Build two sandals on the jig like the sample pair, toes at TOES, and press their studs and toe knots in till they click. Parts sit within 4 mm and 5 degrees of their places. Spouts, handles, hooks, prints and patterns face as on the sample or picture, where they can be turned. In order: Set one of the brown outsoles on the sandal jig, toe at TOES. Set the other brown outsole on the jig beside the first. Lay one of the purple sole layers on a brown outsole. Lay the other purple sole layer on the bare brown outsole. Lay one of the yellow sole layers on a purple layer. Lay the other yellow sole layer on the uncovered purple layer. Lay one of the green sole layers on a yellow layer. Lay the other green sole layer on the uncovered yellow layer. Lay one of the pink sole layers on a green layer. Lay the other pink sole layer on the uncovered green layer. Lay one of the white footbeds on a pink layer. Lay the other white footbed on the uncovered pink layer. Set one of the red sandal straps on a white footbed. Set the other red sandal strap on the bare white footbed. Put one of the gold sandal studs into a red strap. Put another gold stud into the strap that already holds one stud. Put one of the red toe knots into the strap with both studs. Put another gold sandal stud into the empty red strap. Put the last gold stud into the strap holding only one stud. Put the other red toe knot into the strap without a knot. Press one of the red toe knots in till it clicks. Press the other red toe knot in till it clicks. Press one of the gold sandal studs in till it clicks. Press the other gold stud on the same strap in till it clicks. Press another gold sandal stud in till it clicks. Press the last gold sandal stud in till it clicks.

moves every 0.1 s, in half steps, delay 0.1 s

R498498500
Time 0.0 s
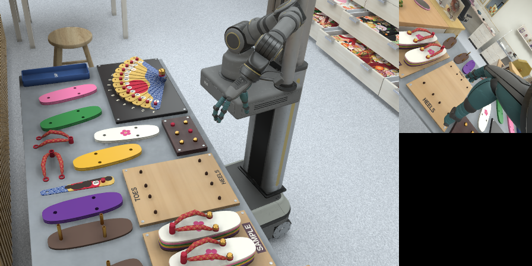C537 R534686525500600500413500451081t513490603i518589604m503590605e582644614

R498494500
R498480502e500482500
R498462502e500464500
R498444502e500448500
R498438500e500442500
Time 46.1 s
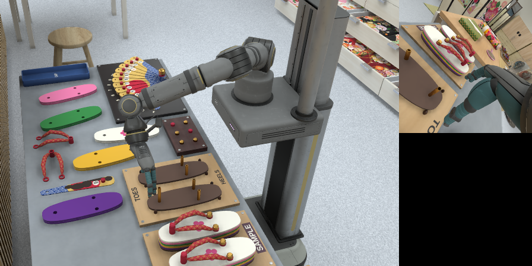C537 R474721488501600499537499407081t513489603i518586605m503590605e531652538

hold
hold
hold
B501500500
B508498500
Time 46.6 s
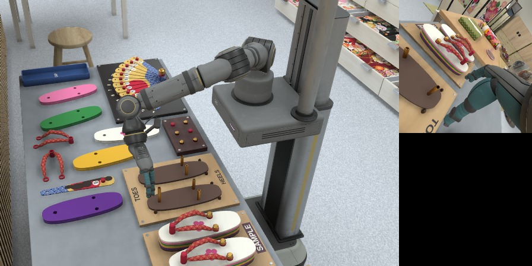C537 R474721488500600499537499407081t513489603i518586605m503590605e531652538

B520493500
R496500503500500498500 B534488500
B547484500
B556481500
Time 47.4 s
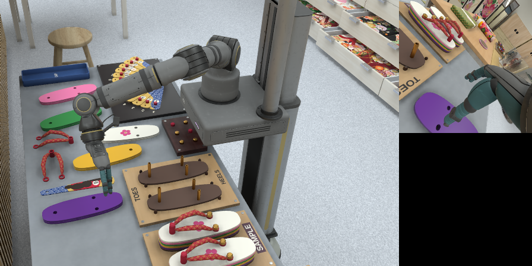C537 R439721488501600498537498407081t513489603i518586605m503590605e493652539

B533488500
B519493500
hold
hold
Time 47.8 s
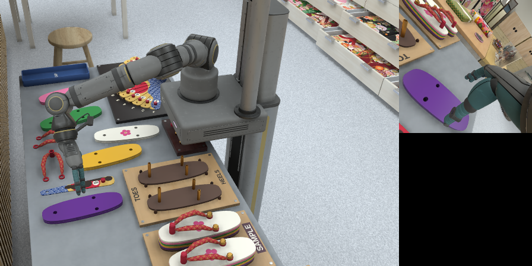C537 R426721488501600499537498407081t513489603i518586605m503590605e483652539

hold
hold
hold
hold
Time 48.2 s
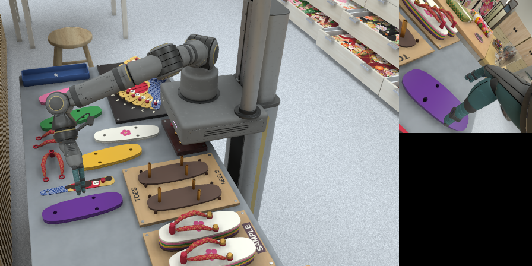C537 R426721488501600499537498407081t513489603i518586605m503590605e483652539

hold
R500514500
R500530500
R502552498
R504566497
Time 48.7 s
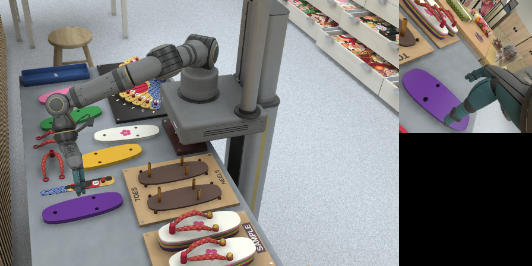C537 R426723488501600499537498407081t513489603i518586605m503590605e483653539

R504576497
R504578497
R504576497
R502570500
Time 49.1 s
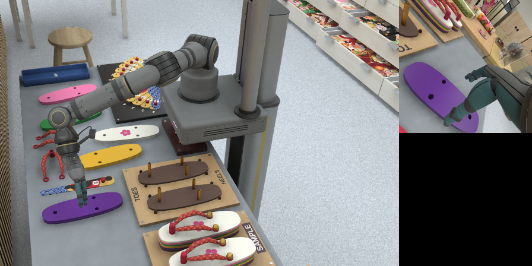C537 R427735487501600499537498407081t513489603i518586605m503590605e481660538

R502556500
R500542502
R498526502
hold
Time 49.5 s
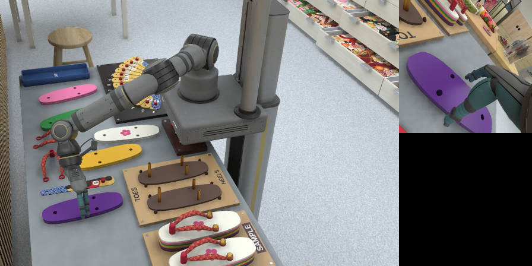C537 R427744487501600499537498407081t513489603i518586605m503590605e480665537

hold
hold
hold
Rt500503501i500499500m500497500
Rt500505501i500497500m500495500
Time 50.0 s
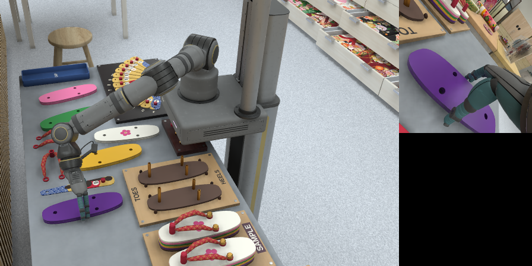C537 R427745487501600499537498407081t513489603i518586605m503590605e480665538

R500498502m500495500
Rt500505500m500495500
Rt500501500i500505498m500495500
Rm500495500
